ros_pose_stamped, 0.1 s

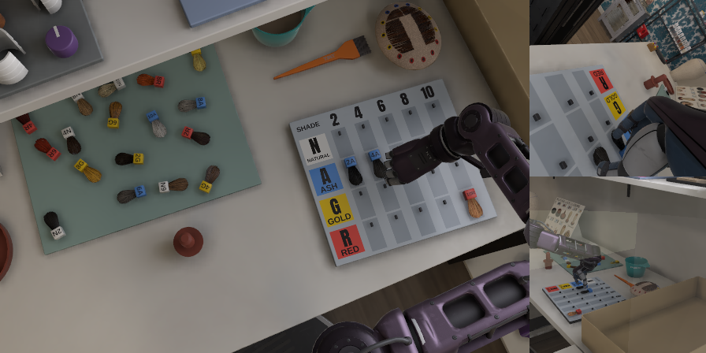R 270 -453 75, 21 2 -98, -1 100 1, 19, tips 13 17 105, 13 62 106, 5 36 62, -8 34 55, -18 33 50. Base. Camera 177 -104 1130, 20 -12 -97, -52 -85 0
pose: {position: {x: 0.2700, y: -0.4533, z: 0.0747}, orientation: {x: -0.005, y: 0.994, z: 0.007, w: 0.105}}
gripper: {position: 0.0190}
thumb: {thumb_x: 0.0126, thumb_y: 0.0173, thumb_z: 0.1046}
index: {index_x: 0.0132, index_y: 0.0616, index_z: 0.1057}
middle: {middle_x: 0.0052, middle_y: 0.0362, middle_z: 0.0622}
ring: {ring_x: -0.0079, ring_y: 0.0337, ring_z: 0.0551}
little: {little_x: -0.0176, little_y: 0.0331, little_z: 0.0501}
base: {forward: 0.0000, left: 0.0000, turn_left: 0.000}

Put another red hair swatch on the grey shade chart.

pose: {position: {x: 0.3093, y: -0.4129, z: 0.0754}, orientation: {x: -0.051, y: 0.992, z: 0.013, w: 0.115}}
gripper: {position: 0.0188}
thumb: {thumb_x: 0.0126, thumb_y: 0.0172, thumb_z: 0.1045}
index: {index_x: 0.0132, index_y: 0.0615, index_z: 0.1057}
middle: {middle_x: 0.0052, middle_y: 0.0361, middle_z: 0.0615}
ring: {ring_x: -0.0079, ring_y: 0.0337, ring_z: 0.0548}
little: {little_x: -0.0172, little_y: 0.0333, little_z: 0.0496}
